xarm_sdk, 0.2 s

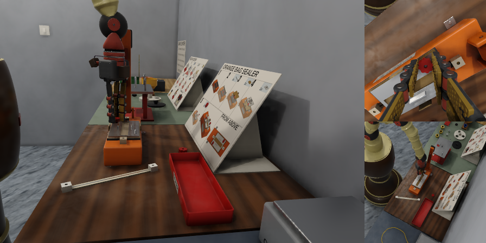R 470 -117 90, -1 0 -100, 79 61 -1, 23. Base. Camera 242 -908 312, 50 82 -28, 86 -51 5
arm.set_servo_cartesian([469.9, -116.5, 90.0, -179.7, -0.2, 127.4])
arm.set_gripper_position(150)
base.move(0.0, 0.0, 0.0)

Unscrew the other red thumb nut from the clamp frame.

arm.set_servo_cartesian([470.9, -116.9, 90.4, -180.1, -0.5, 154.4])
arm.set_gripper_position(118)
